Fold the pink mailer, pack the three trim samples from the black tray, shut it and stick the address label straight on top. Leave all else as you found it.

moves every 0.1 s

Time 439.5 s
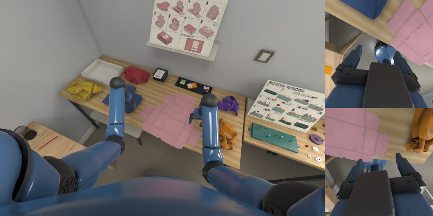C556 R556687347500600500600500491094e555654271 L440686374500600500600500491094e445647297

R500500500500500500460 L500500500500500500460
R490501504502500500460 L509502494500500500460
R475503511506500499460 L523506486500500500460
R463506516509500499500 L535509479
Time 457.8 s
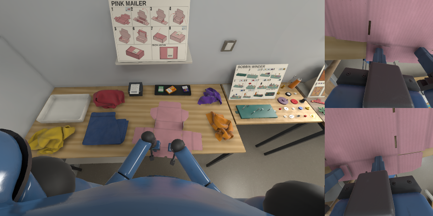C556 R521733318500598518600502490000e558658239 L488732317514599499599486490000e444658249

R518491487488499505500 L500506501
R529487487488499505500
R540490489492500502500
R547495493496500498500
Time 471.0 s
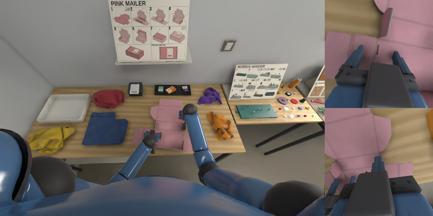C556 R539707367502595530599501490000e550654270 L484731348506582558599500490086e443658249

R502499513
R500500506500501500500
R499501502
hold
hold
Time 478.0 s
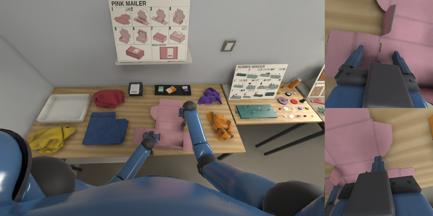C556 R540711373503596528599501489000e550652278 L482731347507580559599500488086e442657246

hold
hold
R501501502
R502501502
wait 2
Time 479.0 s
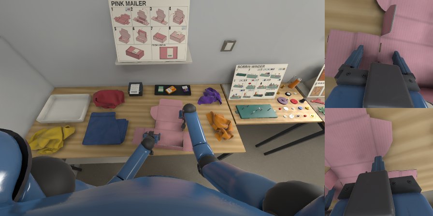C556 R540717372503596528599501489000e550652278 L482731347507580559599500488086e442657246

R501524499
R500514496
R499504494
R499496492501500500500
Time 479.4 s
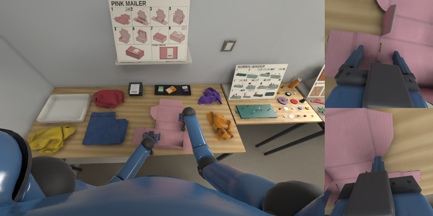C556 R540723370503596529599501489000e550652276 L482731347507580559599500488086e442657246

R499493491
R499491490
R498490488500500500500
R498492485501500500500
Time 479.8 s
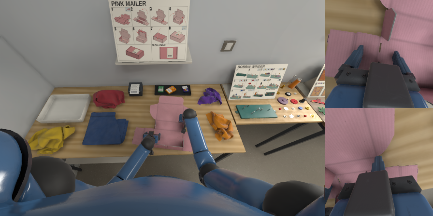C556 R540718365503595531599501489000e550654270 L482731347507580559599500488086e442657246

R498494482
R497496480500500499500
R497499479500500499500
R497503479500500500500
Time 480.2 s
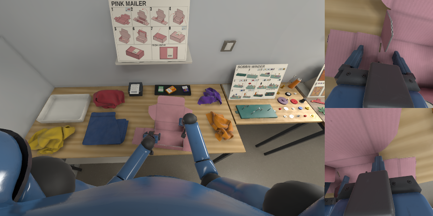C556 R539714358503594533599500488000e551657261 L482731347507580559599500488086e442657246

R497506479500500500500
R498509480
R498511483499500500500
R499510486
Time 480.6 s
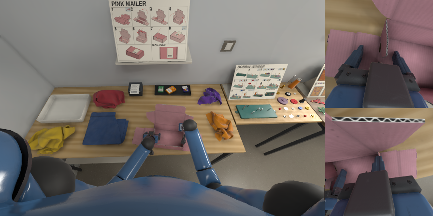C556 R538716349503594535599501488000e553658252 L482731347507580559599500488086e442657247

R499509490
R499508494
R499506497500500500500
hold
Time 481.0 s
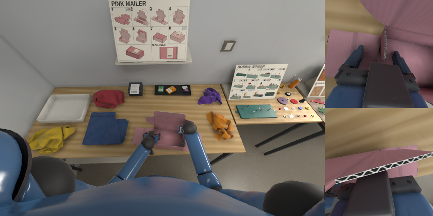C556 R538717346503594535599501488000e554658249 L482731347507580559599500488086e442657247

R500505500
hold
hold
R500504504
R501504506
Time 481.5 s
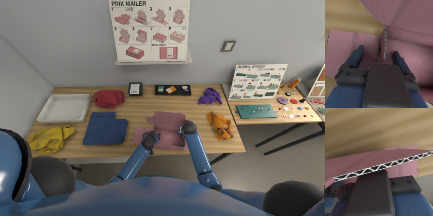C556 R538717347503594535599501488000e554658249 L482731347507580559599500488086e442657247

R501504506
hold
hold
L497508499500500501500
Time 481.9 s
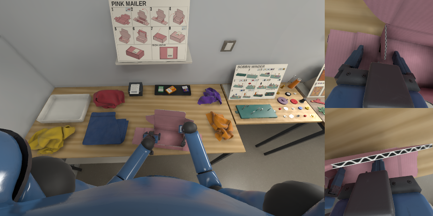C556 R538716347503594535599501488000e553658250 L482731347507580559599500488086e442657247

R500505504 L498503500502500500460
L498502501502500500460
L498503501501501500460
L499503501501501500460
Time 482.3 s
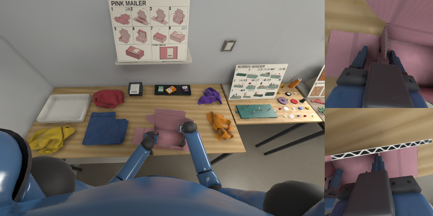C556 R538716347503594534599501488000e553658249 L482731347507580560599500488057e442657246

L499503501501500500460
L499504501501500500460
L499504501501500500462
hold
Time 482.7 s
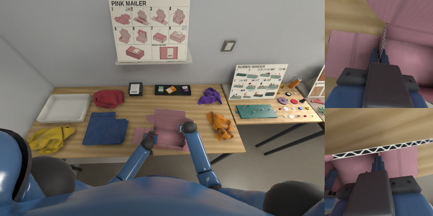C556 R538716347503594534599501488000e554658249 L482731347508579560599500488008e442657245

hold
hold
R501504501
R502495500 L498506500
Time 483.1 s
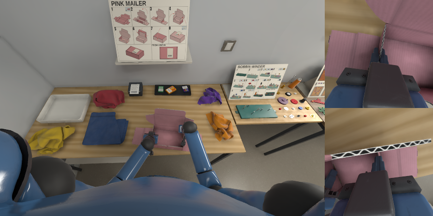C556 R538716347503594534599501488000e553658249 L482731346507579561599500488006e442657245

R505486498498500500500 L498508500
R517486494495500500500 L498509500
R531494489492500501500
R539502486490500501500
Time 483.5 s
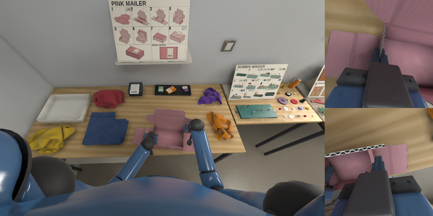C556 R548712343502596526599501488000e554658249 L482731347507579561599500488006e442657246

R541507486490500501500
R540509486490500501500
R538509487490500500500
R527506490492500500500
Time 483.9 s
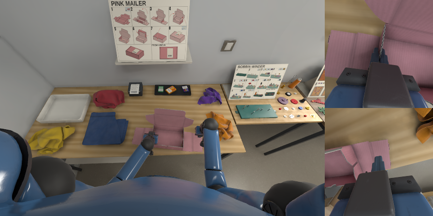C556 R564715336500599512599501488000e555658250 L482731346507579561599500488006e441657245

R516504495495500500500
R508502499
R504501500
hold
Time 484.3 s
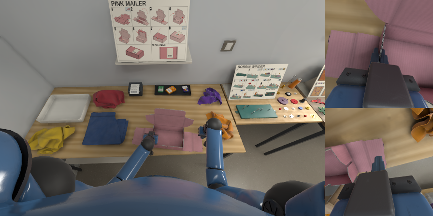C556 R568715335500600509599501488000e555658251 L482731347507579561599500488006e442657245

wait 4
R499500502
hold
hold
hold
R506510498497500500500
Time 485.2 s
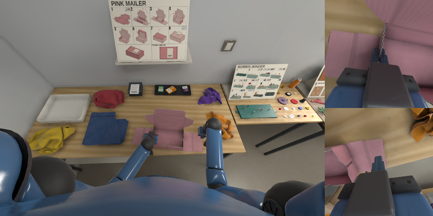C556 R568715335501600509599501488000e555658251 L482731347507579561599500488006e442657245

R514520496495500500500
R518526495495500501500
R518528495495500501500
R514526496496500500500
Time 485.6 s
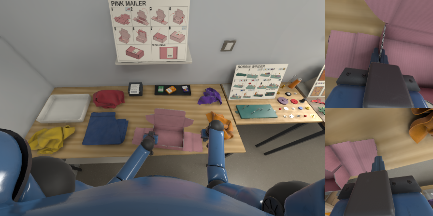C556 R574724333499600503599501488000e556657255 L482731346507579561599500488006e442657245

R508521498
R502517500
R497514502
R491508502
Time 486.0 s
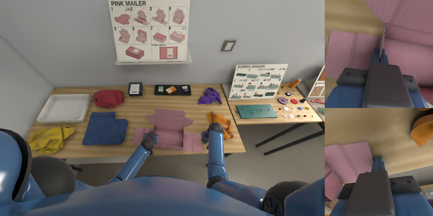C556 R576733332499600500599501488000e557657257 L482731347507579561599500488006e442657245

R488502502
R491497502500500503500
R494493501501500507500 L498509500500500500500
R494488501501499512500
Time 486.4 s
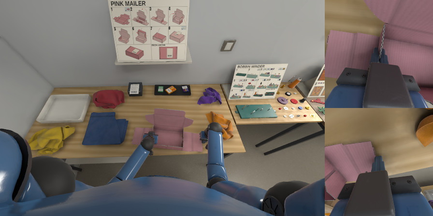C556 R574733332497600501599503488000e557657256 L482731347508579561599500488006e441657245

R492485501501499515500
R491485502501500517500
R489487502502500517500
R487490502502500518500
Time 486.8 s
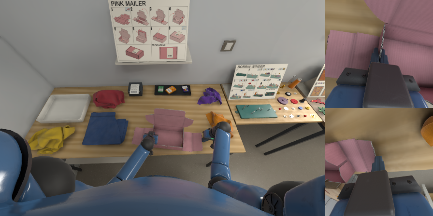C556 R571726333474596504596527489000e558657257 L482731347508579561599500488006e441657245

R485492502502500519500
R482495504502499519500
R480499506502499519500
R481506507502500519500
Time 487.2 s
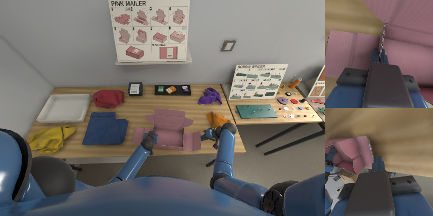C556 R565724334448585506585552491000e561656260 L482731347507579561599500488006e441657245

R485513506501500518500
R489520505501500512500
R489522504501500507500
R488517502500501504500
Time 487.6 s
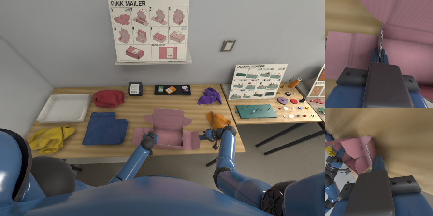C556 R562729337433574509573567493000e566655267 L481731347507579560599500488007e441657246

R487511502501503501540
R492497504505505500540
R496486502508507501540 L499508500
R495482501509508502540
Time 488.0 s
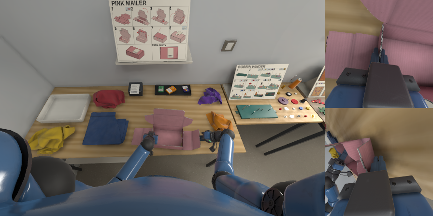C556 R558728336433572519572569492010e563656260 L482731346507579561599500488007e442657245

R492483501508508502535
R491487501508508501500
R492491502508508501500
R491495502508508501500
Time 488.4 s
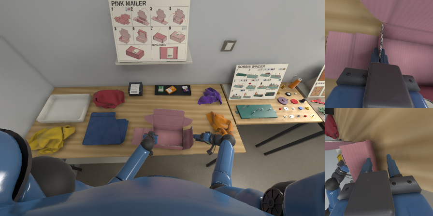C556 R555722336435567536569572492044e557658249 L482731346507579561599500488007e442657245

R490497503508508500500
R486497504507507500500
R483496506506507499500
R480493507506507498500
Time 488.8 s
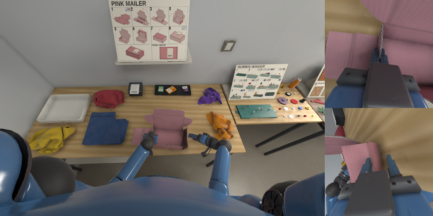C556 R550720338440562550568573492045e552658241 L482731347507579561599500488007e442657245

R479490508505506496500
R479491508505505493500
R480493507504504489503
R479497507503504487500
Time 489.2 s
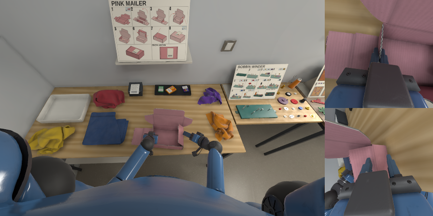C556 R541716341452564560575565491044e551657231 L482731346507579561599500488007e442657245

R479501507502503485505
R483508505500501485500
R489512503499500485500
R494514502498500485500
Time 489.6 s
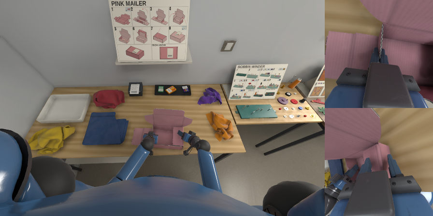C556 R534717342468572562588547490049e555656229 L482731346507579561599500488007e442657245

R498514502498500485500
R500513501498500485500
R500513501497500485494
R500514501497500483500
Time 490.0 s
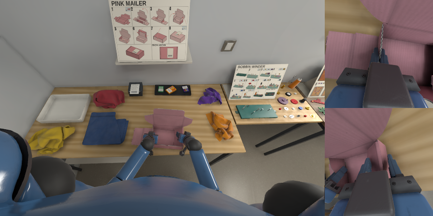C556 R533723342485579560596526489049e557657232 L482731346507579561599500488007e442657245

R501514501498500482490
R502513501498500484500
R503513501498500488460
R506510501499500493461
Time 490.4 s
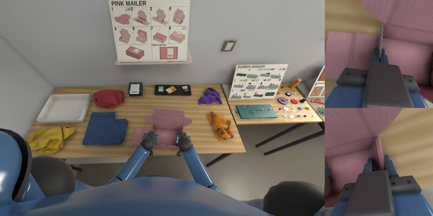C556 R534728342504581558599503489030e558657237 L482731346507579561599500488007e442657245

R506506500499500498500
R509507500
R510508500
R509507500
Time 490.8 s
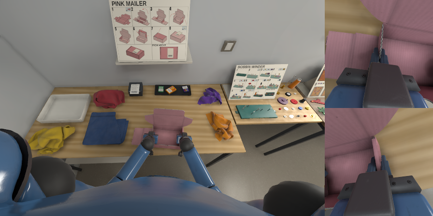C556 R536728343504581559599503490015e558657236 L482731347507579561599500488007e442657246

R506506500
hold
hold
R502507501498501498510
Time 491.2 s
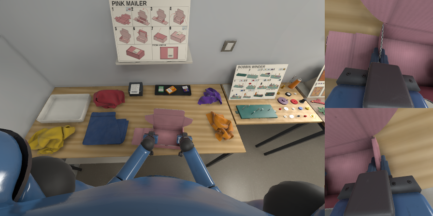C556 R536728342504581558599502489014e558657236 L482731347507579561599500489006e442657246

R499508501498501498493
R499509501498501499493
R499509501498501499493
hold
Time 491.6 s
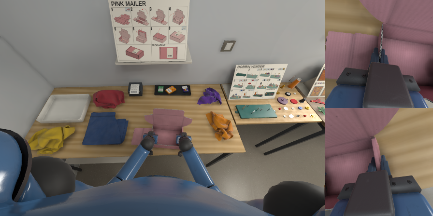C556 R535728343505581558599501490014e557657237 L482731347507579560599500488007e442657246

hold
hold
hold
R500512501499501500507
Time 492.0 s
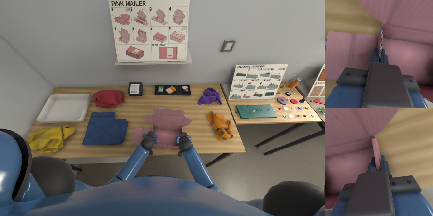C556 R535728343505581558599501490016e557657237 L482731347507579560599500488007e442657246

R499515501
R499514501499501500507
R499513501
R500513502
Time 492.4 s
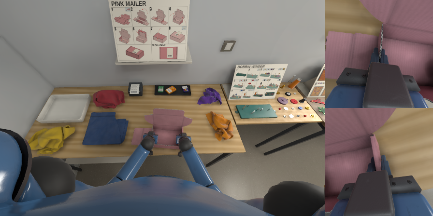C556 R535730343505582557599501490016e557658238 L482731347507579560599500488007e442657246

R500513502
R501513502
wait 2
R500505502502501499504
R499499502502501499510
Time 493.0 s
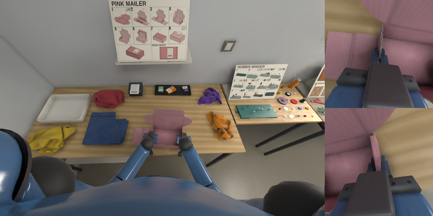C556 R535731343505583556599501490016e557658238 L482731347507579560599500488007e442657246

R499497503502501499503
R499498503502501500492
R499498503502501500492
R499498503502501500492
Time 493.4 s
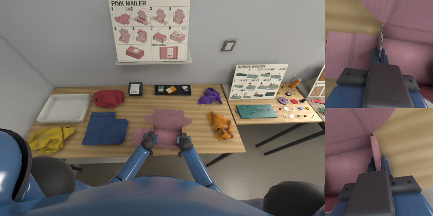C556 R535730342505583556599501489016e557658237 L482731346507579560599500488007e442657245

hold
R498499503502501500493
R498499503502501500493
R498499503502501500493
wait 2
R498502503502501500507
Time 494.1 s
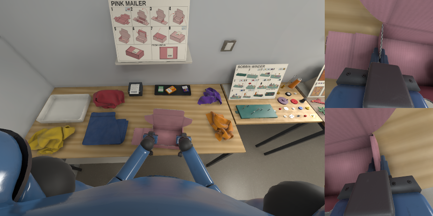C556 R536730342506583556599500490013e557658237 L482731346507579560599500488007e441657245

R499504503
R499507503
R499509503
R500511503502501500507
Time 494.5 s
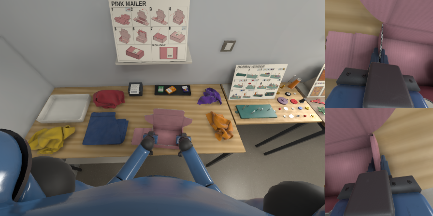C556 R536731342506582556599500490014e557658238 L482731347507579560599500488007e442657246

R500512503502501500507
R501513503501501500500
R501514503
hold
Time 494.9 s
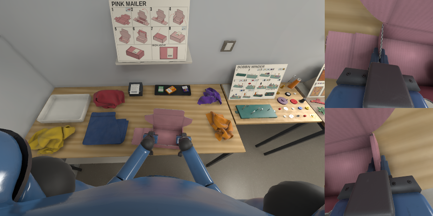C556 R536731343506583556599500490014e557658239 L482731347507579560599500488007e442657247

R501514503
hold
hold
hold
R501509503503501500490 L499508500501500500517
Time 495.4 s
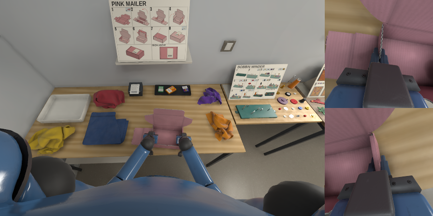C556 R536731343506583555599500490014e557658239 L482731347507579560599500488007e442657246

R501506503 L499507500
R501505503 L499504500
L499499500500500501500
L499492499499500501500
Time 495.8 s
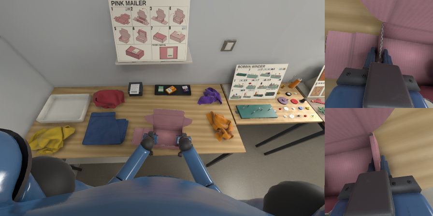C556 R536731341506583555599500489014e557658237 L482731346507580560599500488024e442657245

L500484499496500500500
L500472498491499501500
R501504503 L500463497487499502476
R501501503 L497464497485500502500
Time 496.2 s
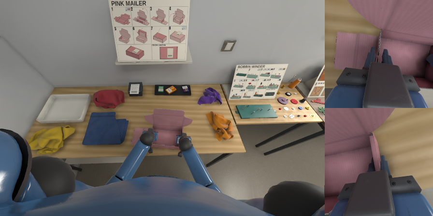C556 R536731342506583555599500489013e557658238 L482719344505587549599501489024e442657245

R502499503 L491472498484500502500
R508498502 L482485502483500502500
R515499500 L474497505483500502500
R521500498 L469506507484500502500
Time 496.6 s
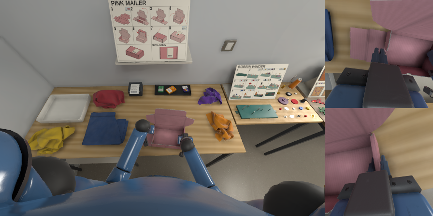C556 R539730341506582557599501489013e557657235 L474711344503596527599500488000e446658253

R524500497 L468509508485500502500
R521500497 L476507506489500502500
R515501499 L486505503493500501500
R508504500 L493503501
